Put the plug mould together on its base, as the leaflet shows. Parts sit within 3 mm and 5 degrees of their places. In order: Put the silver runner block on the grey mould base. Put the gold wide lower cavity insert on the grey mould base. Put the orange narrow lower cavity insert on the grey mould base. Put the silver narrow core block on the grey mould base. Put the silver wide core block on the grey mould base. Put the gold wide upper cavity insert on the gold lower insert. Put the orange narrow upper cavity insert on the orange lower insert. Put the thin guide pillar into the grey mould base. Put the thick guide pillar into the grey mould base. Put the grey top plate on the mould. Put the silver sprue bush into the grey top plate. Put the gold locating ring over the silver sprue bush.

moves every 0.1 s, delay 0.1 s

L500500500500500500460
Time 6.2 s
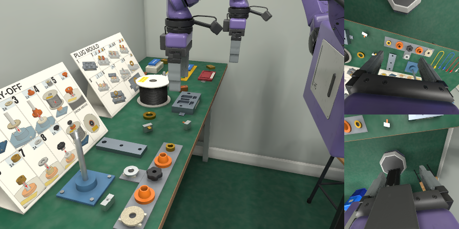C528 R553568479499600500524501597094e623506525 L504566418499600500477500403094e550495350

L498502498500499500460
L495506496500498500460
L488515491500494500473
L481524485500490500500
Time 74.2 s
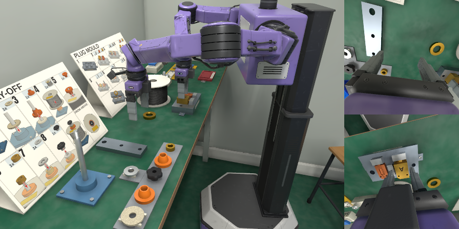C528 R510621521500600500468500405044e519546603 L469614466501600500530499595094e527537410

R490467551500513500500e524480547
R486475562500515499500e530486554
R483485568501518499500e535494554
R481490569501519499500e537499551
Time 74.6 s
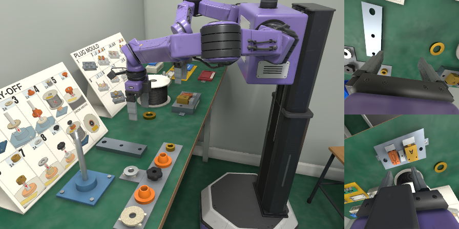C528 R508609536500600499456499410052e526539617 L469614466501600500530499595094e527538410

R479496569501521499500e538503546
R475498568501522500500e537504540
R473501569501523500500e535506534
R471500568501524500500e532506528
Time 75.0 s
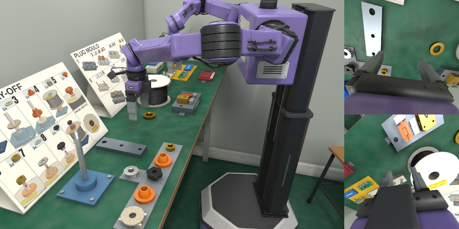C528 R501607558501600499436500423052e538539633 L469614466501600500530499595094e527538410

R469500567501524499500e528506523
R468500565501524499500
R465500564501524500500
R463500563501524500500
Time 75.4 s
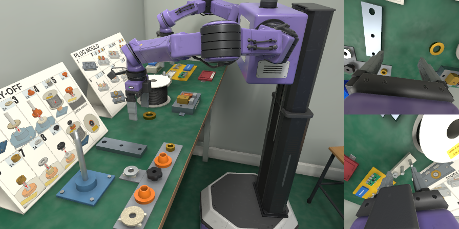C528 R491607581501600499418501443052e548541641 L469614466501600500530499595094e527537410

R460501562501524500500
R458503561500523500500e498505499
R457507558500522500500
R457513556501521501500
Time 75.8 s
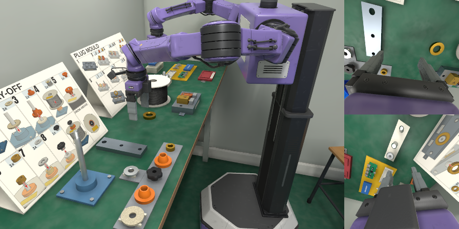C528 R479607602501600499405501468052e551542643 L469614466501600500530499595094e527537410

R457521552501520501500
R459533547501518501500
R466544538501516501500
R475552528501513501500e478524484 Le500499500
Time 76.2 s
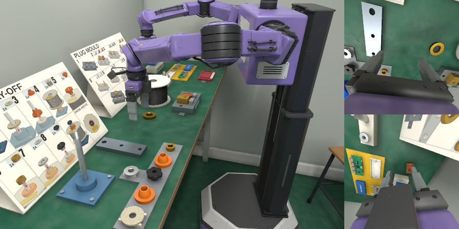C528 R465613620502600499400501491052e545544639 L469614466501600500530500595094e527538410

R485550517501510501500e484523487
R492541508501507501500e491520491
R497527502
R499514500
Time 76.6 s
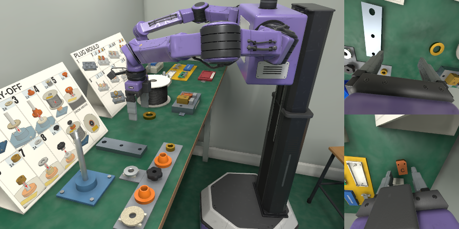C528 R458629627502600499400502504052e538552634 L469614466501600500530500595094e527538410

R500506499
hold
hold
hold
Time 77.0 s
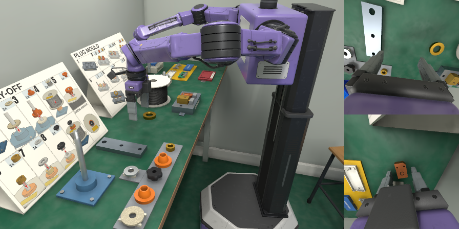C528 R458633627501600499400501506052e538553634 L469614466501600500530499595094e527538410

R501504499
R501509498
R501513498
R500513498
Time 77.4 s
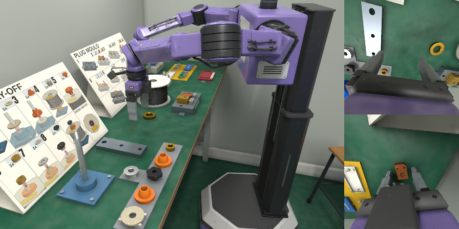C528 R458634627501600500400501505052e538554634 L469614466501600500530499595094e527538410

R500509499
hold
R500500500500500501500
hold
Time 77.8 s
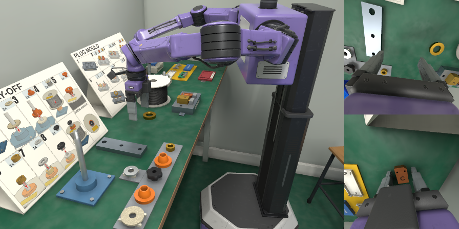C528 R458637627501600500400501505052e537555633 L469614466501600500530499595094e527538410

R500499500500500501460
R500500500500500500460
R500500500500500500460
hold
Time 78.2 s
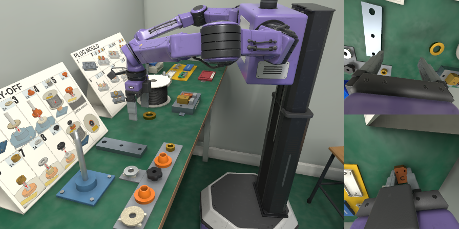C528 R458637627500600500400500505029e537555633 L469614466501600500530499595094e527538410

R500498500
R500493500
R500485501
R500474500
R501471500
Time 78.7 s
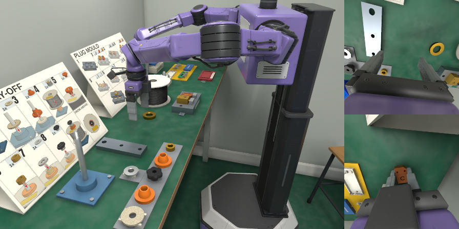C528 R458635627500600500400500505029e538554634 L469614466501600500530499595094e527538410

R501473500
R501482500
hold
R500496500
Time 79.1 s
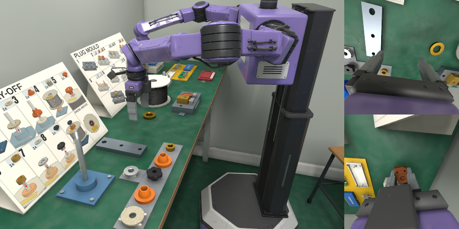C528 R458626627500600500400500505029e539550635 L469614466501600500530499595094e527538410

hold
hold
hold
R501493499500501500500
R504485497500503500500
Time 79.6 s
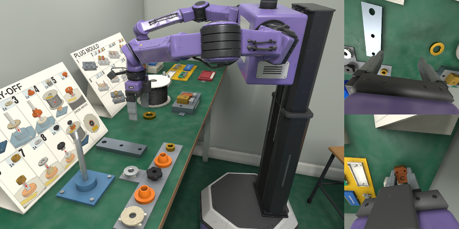C528 R458626627500600499400500505029e539550635 L469614466501600500530499595094e527538410

R512473490500508500500e512490510
R522467482500513500500
R534467471500519500500
R544473463500523499500
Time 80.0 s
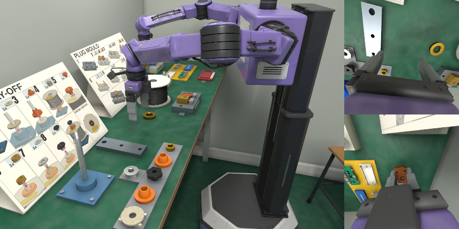C528 R462618623499600500401499515029e543547638 L469614466501600500530499595094e527538410

R550481454499527499500
R551488450499530499500
R549494446499534499500e516493509
R548497444499536499500
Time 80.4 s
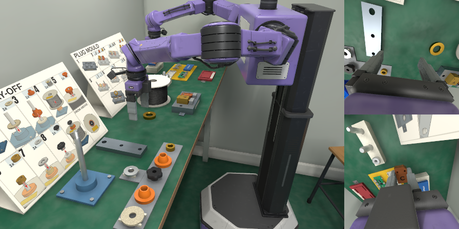C528 R478611608499600500411499545029e552541643 L469614466501600500530499595094e527538410

R546498442499538499500
R545499440499539499500
R542498439499540499500
R540498438499540499500e482483485
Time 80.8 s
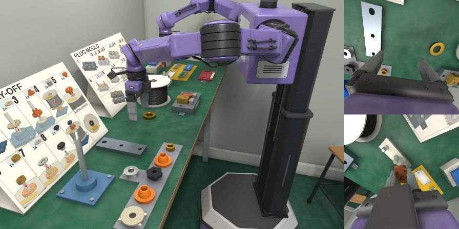C528 R493611589499600500439500579029e554538644 L469614466501600500530500595094e527537410

R537499438500539499500e476481479
R535500437499538499500e471480473
R532502436499536499500e467477465
R530502435499534500500e465476458
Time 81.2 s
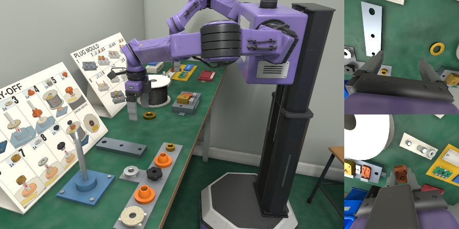C528 R504611568499600500479500598029e547532638 L469614466501600500530500595094e527537410

R527505434500531500500e463478450
R524509435499529500500e463482445
R520516440499524500500e465490444
R514523450499519500500
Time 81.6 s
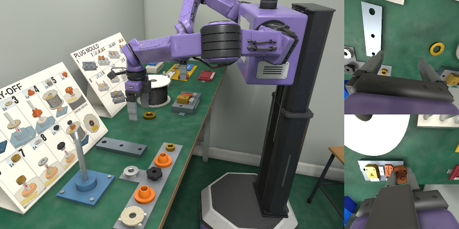C528 R513613546499600501515500599029e535524623 L469614466501600500530500595094e527538410

R509526466499513500500
R504523482499508500500
R502515493
hold
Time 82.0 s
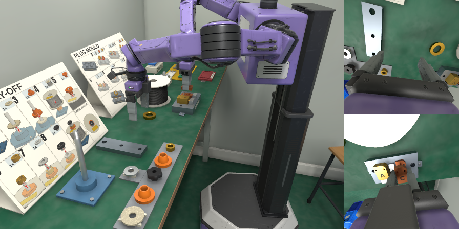C528 R515621535499600500530500595029e526524608 L469614466501600500530499595094e527537410

hold
hold
hold
R499502500
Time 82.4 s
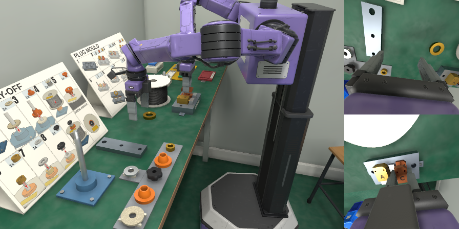C528 R516622535499600500530500595029e525525607 L469614466501600500530499595094e527537410

R499504501500501500500
R499507501
R500507501
R500508500e497508500
